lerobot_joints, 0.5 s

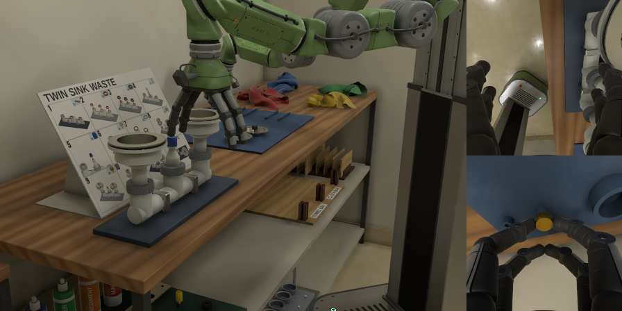R joints 63 34 7 57 156 86 63, 378 -771 47, 20 -37 -91, 88 48 0, 17, tips 18 -16 146, 18 17 146, -18 7 143, -18 -7 143. L joints 7 50 22 37 125 141 -113, 679 264 208, 0 0 -100, 62 -78 0, 126, tips 18 74 147, 18 -74 147, -18 -74 147, -18 74 147. Torso joints 730. Base. Camera 938 1258 492, -29 -91 -31, -95 30 0
{"right_j1.pos": 62.9, "right_j2.pos": 33.5, "right_j3.pos": 7.0, "right_j4.pos": 57.1, "right_j5.pos": 155.7, "right_j6.pos": 85.9, "right_j7.pos": 63.4, "right_grip.pos": 13, "right_thumb_x.pos": 18.2, "right_thumb_y.pos": -15.8, "right_thumb_z.pos": 146.1, "right_index_x.pos": 18.4, "right_index_y.pos": 17.1, "right_index_z.pos": 146.0, "right_middle_x.pos": -18.4, "right_middle_y.pos": 6.8, "right_middle_z.pos": 142.6, "right_ring_x.pos": -18.4, "right_ring_y.pos": -6.8, "right_ring_z.pos": 142.6, "left_j1.pos": 6.6, "left_j2.pos": 50.1, "left_j3.pos": 22.3, "left_j4.pos": 37.1, "left_j5.pos": 125.4, "left_j6.pos": 141.1, "left_j7.pos": -112.8, "left_grip.pos": 100, "left_thumb_x.pos": 18.4, "left_thumb_y.pos": 74.0, "left_thumb_z.pos": 146.6, "left_index_x.pos": 18.4, "left_index_y.pos": -74.1, "left_index_z.pos": 146.5, "left_middle_x.pos": -18.4, "left_middle_y.pos": -74.1, "left_middle_z.pos": 146.5, "left_ring_x.pos": -18.4, "left_ring_y.pos": 74.1, "left_ring_z.pos": 146.5, "t1.pos": 730.5, "forward.pos": 0.0, "left.pos": 0.0, "turn_left.pos": 0.0}

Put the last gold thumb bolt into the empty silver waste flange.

{"right_j1.pos": 62.3, "right_j2.pos": 30.9, "right_j3.pos": 10.2, "right_j4.pos": 61.2, "right_j5.pos": 153.3, "right_j6.pos": 92.2, "right_j7.pos": 60.5, "right_grip.pos": 2, "right_thumb_x.pos": 18.1, "right_thumb_y.pos": -7.9, "right_thumb_z.pos": 142.4, "right_index_x.pos": 18.4, "right_index_y.pos": 5.2, "right_index_z.pos": 141.7, "right_middle_x.pos": -18.4, "right_middle_y.pos": 4.5, "right_middle_z.pos": 141.7, "right_ring_x.pos": -18.4, "right_ring_y.pos": -4.5, "right_ring_z.pos": 141.7, "left_j1.pos": 6.7, "left_j2.pos": 50.1, "left_j3.pos": 22.3, "left_j4.pos": 37.1, "left_j5.pos": 125.5, "left_j6.pos": 141.0, "left_j7.pos": -112.8, "left_grip.pos": 100, "left_thumb_x.pos": 18.4, "left_thumb_y.pos": 74.0, "left_thumb_z.pos": 146.6, "left_index_x.pos": 18.4, "left_index_y.pos": -74.1, "left_index_z.pos": 146.5, "left_middle_x.pos": -18.4, "left_middle_y.pos": -74.1, "left_middle_z.pos": 146.5, "left_ring_x.pos": -18.4, "left_ring_y.pos": 74.1, "left_ring_z.pos": 146.5, "t1.pos": 730.5, "forward.pos": 0.1, "left.pos": 0.1, "turn_left.pos": 0.0}
